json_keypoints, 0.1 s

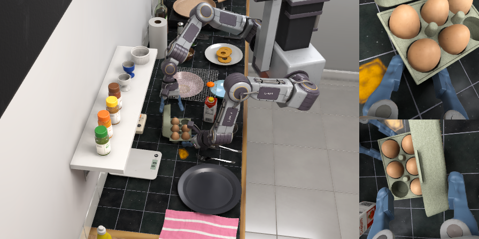R 469 -50 119, 5 39 -92, 98 -21 -4, 72. L 420 53 16, 42 -64 -64, -84 -55 0, 36. Base. Camera 853 1317 1384, -22 -70 -68, -96 28 2
{"right": {"points": [463.2, -97.2, 229.2, 423.9, -40.7, 120.6, 513.7, -60.1, 117.0]}, "left": {"points": [370.2, 130.4, 93.4, 396.8, 38.1, 16.1, 443.7, 68.8, 16.0]}, "base": [0.0, 0.0, 0.000]}

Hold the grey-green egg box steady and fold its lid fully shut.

{"right": {"points": [415.2, -78.1, 225.6, 384.5, -25.2, 112.6, 473.7, -47.5, 115.4]}, "left": {"points": [369.9, 130.4, 93.1, 396.9, 38.2, 16.0, 443.5, 68.8, 15.9]}, "base": [-0.3, -0.1, 0.000]}
